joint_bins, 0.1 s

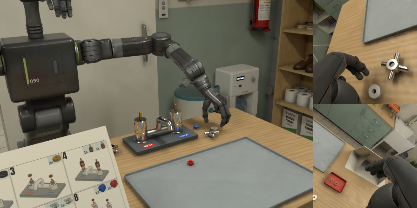R joints 138 4 -75 65 -90 107 -118, 435 39 1341, 0 0 -100, 100 0 0, 96, tips 15 -12 123, 21 106 124, 4 106 125, -13 107 122, -28 104 102. L joints 106 79 -115 87 67 -48 46, 502 566 886, 0 0 -100, -89 -45 0, 54, tips 15 -12 124, 23 -82 125, 6 -81 126, -10 -40 66, -22 -40 60. Torso joints 262. Camera 1453 -177 1402, -84 43 -34, 46 88 -4

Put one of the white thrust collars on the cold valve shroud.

128 128 128 128 128 128 128 255 128 128 128 128 128 128 128 128 128 128 128 128 128 128 128 128 128 128 128 128 128 128 154 128 134 128 126 121 128 127 141 120 128 128 128 128 128 128 128
